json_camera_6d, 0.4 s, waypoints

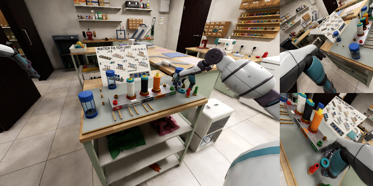R 290 -29 720, 0 86 52, -79 -32 53, 45, tips 21 26 153, 34 91 155, 9 90 154. L -445 -39 379, 1 85 53, -14 53 -84, 119, tips 21 14 152, 30 -130 154, 6 -130 154. Camera 391, 0 -85 -52
{"right": {"position": [0.290, -0.029, 0.720], "rotation": [-0.615, 0.408, -0.675, -0.789, -0.319, 0.526], "gripper": 0.045, "thumb": [0.021, 0.026, 0.153], "index": [0.034, 0.091, 0.155], "middle": [0.009, 0.090, 0.154]}, "left": {"position": [-0.445, -0.039, 0.379], "rotation": [0.990, 0.067, -0.121, -0.138, 0.526, -0.839], "gripper": 0.119, "thumb": [0.021, 0.014, 0.152], "index": [0.030, -0.130, 0.154], "middle": [0.006, -0.130, 0.154]}}

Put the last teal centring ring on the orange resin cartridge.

{"right": {"position": [0.290, -0.021, 0.725], "rotation": [-0.615, 0.408, -0.675, -0.789, -0.319, 0.526], "gripper": 0.045, "thumb": [0.021, 0.025, 0.153], "index": [0.034, 0.091, 0.155], "middle": [0.009, 0.091, 0.154]}, "left": {"position": [-0.445, -0.039, 0.379], "rotation": [0.990, 0.067, -0.121, -0.138, 0.526, -0.839], "gripper": 0.119, "thumb": [0.021, 0.013, 0.152], "index": [0.030, -0.130, 0.154], "middle": [0.006, -0.130, 0.154]}}
